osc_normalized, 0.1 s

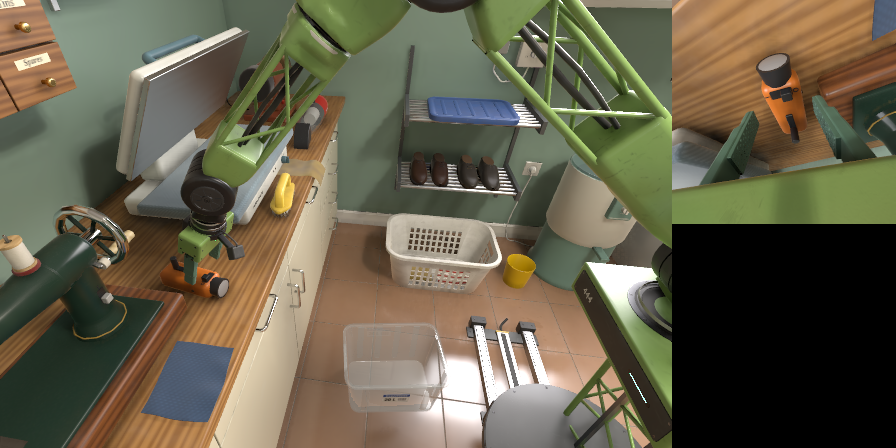R 1004 10 936, 33 -7 -94, 21 98 0, 72. Base. Camera 637 514 1473, 12 -79 -61, -99 -15 0

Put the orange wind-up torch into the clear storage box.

[0.071, -0.013, -0.058, 0.000, 0.000, 0.000, -0.38, 0.000, 0.000, 0.000]
